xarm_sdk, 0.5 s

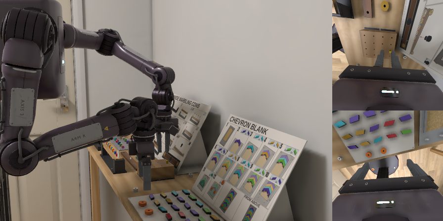R 361 -105 124, 0 0 -100, 0 -100 0, 110. L 480 285 107, 0 0 -100, 99 16 0, 20. Base. Camera 229 -1284 531, 16 97 -17, 99 -17 -1
right.set_servo_cartesian([360.9, -104.9, 123.7, 179.9, 0.1, 0.0])
right.set_gripper_position(850)
left.set_servo_cartesian([480.3, 284.6, 106.9, -179.9, 0.1, 99.4])
left.set_gripper_position(151)
base.move(0.0, 0.0, 0.0)

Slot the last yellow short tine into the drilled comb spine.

right.set_servo_cartesian([360.3, -104.2, 124.0, 179.8, 0.1, 0.0])
left.set_servo_cartesian([493.7, 274.5, 66.5, -180.1, 0.1, 99.4])
base.move(0.1, 0.0, 0.0)
